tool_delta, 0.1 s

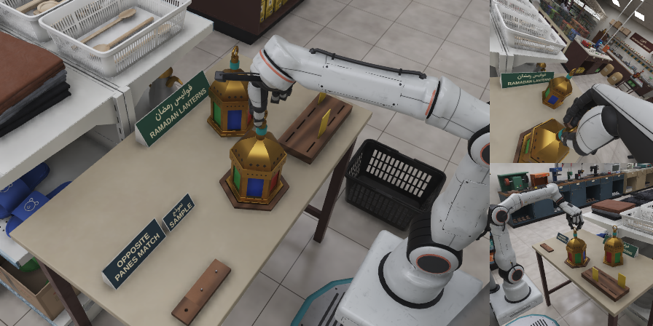R 70 770 840, -1 100 1, 3 -1 100, 20, tips 21 43 177, 34 83 178, 9 87 179, -14 57 91, -30 56 82. Base. Camera 1059, 4 75 66, 100 -5 0

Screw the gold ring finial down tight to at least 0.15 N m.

R499501502500499519485t501505499i500500500m500495498r500500500l500500501 B500500500
